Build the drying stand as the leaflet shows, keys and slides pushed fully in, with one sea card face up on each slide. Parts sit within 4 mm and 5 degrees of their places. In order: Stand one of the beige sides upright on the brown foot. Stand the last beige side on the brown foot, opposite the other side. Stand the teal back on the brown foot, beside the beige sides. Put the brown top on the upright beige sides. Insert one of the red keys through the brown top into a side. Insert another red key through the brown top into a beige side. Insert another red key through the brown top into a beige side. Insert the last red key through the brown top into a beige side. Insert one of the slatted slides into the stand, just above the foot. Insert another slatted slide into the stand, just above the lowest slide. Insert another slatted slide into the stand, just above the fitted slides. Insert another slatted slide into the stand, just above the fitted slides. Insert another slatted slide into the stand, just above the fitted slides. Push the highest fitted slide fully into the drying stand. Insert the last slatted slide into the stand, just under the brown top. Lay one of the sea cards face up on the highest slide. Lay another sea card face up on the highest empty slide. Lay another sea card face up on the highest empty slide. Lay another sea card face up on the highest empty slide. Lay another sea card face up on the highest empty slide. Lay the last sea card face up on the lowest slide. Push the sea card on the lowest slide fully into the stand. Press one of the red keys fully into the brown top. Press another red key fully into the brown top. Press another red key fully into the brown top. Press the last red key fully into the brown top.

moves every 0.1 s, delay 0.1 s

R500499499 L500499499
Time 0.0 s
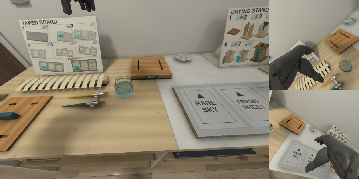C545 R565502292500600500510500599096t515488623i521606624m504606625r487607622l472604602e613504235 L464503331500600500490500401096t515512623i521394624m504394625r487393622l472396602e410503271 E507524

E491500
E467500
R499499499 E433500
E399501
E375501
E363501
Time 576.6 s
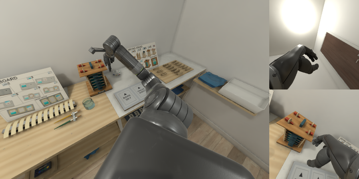C547 R451593396491600502456495590062t515508625i523585625m506585625r490540566l478539560e526594354 L342618160404500527496599485013t515467624i524439626m506439625r490460566l478461560e460631152 E437546

R499499499
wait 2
B504498500
B514493500
B528485499
B540478499
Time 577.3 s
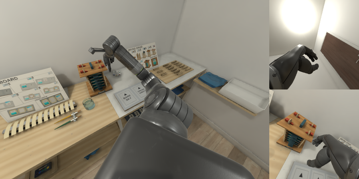C546 R451592396491600502456494590062t515508625i523585625m506585625r490540566l478539560e524594356 L341618161404499527495599486013t515467624i524439626m506439625r490460566l478461560e459631154 E437546

R495505507499500499500 B548475499
B549475500
B543478500
B531483500
B515492499
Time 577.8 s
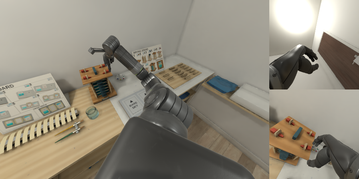C547 R452594395492600501456495590062t515508625i523585625m506585625r490540566l478539560e527594352 L342618160404500528496599485013t515467624i524439626m506439625r490460566l478461560e461631150 E437546

hold
hold
hold
hold
hold
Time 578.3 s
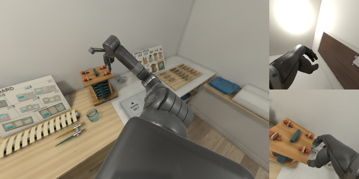C546 R451592395492600502456494590062t515508625i523585625m506585625r490540566l478539560e525594355 L342618160404500527495599485013t515467624i524439626m506439625r490460566l478461560e459631153 E437546

hold
hold
hold
hold
hold
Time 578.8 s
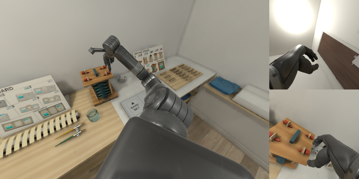C547 R451593395492600502456495590062t515508625i523585625m506585625r490540566l478539560e526594354 L342618160404500527496599485013t515467624i524439626m506439625r490460566l478461560e460631152 E437546

hold
hold
Ri500502501m500499500
Rt500495500i498507501m499490498
Rt500488500i495513500m499467479
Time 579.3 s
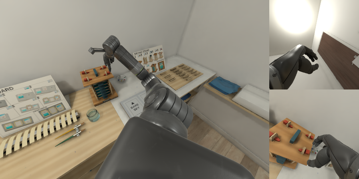C547 R451593395492600502456495590063t515508625i523586626m506585625r490540566l478539560e526594354 L342618160404500527496599485013t515467624i524439626m506439625r490460566l478461560e460631152 E437546

Rt500483499i494516498m500461461
Rt500484498i494513497m501472455
Ri496508498m501489470
Rm501499488
Rm500500495
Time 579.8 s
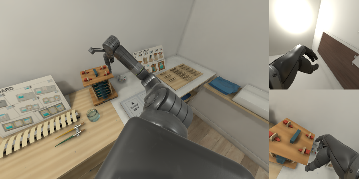C547 R451593395492600502456495590070t515489623i516604624m506544579r490540566l478539560e526594354 L342618160404500527496599485013t515467624i524439626m506439625r490460566l478461560e460631152 E437546

hold
hold
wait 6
R497502501500499499500t500505501i500496501
R495504503500497498500t500512502i500487502
R493504502500496497500t500517502i500482502
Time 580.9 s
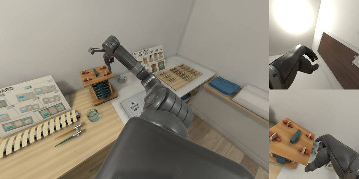C547 R450594396493600502455496589065t515492624i515601625m506544574r490540566l478539560e525594354 L342618160404500527496599485013t515467624i524439626m506439625r490460566l478461560e460631152 E437546

R492501500499496496500t500514501i500485501
R493500498499496495500t500511500i500488500
R494498497499497496500t500510500i500489500
Rt500512500i500489500
R499498499500499499500t500511500i500488500
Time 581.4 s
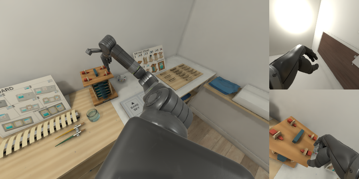C547 R448595395500600500449500586035t515512625i515579626m506544574r490540566l478539560e521592355 L342618160404500527496599485013t515467624i524439626m506439625r490460566l478461560e460631152 E437546

Rt500509500i500490500
Rt500509500i500494500
Rt500500499i500497499
Rt500505498i500491498m500500499r500501499l501501499
Rt500503500i499499500m500500501r500501500l501500500
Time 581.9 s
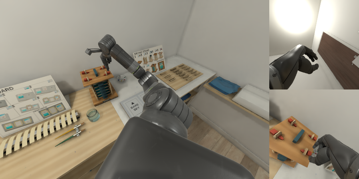C547 R448595395500600500449500586020t515521624i516569625m506544574r490540566l478539560e521592355 L342618160404500527496599485013t515467624i524439626m506439625r490460566l478461560e460631152 E437546

Rt500505500i500497500m500499500
Rt501509499i501494499m500500498r500500498l500500498
Rt500499500i500501500m500500501r500499500l500500501
R500500500t500499500m500500501l500500501
R501505501r500500501
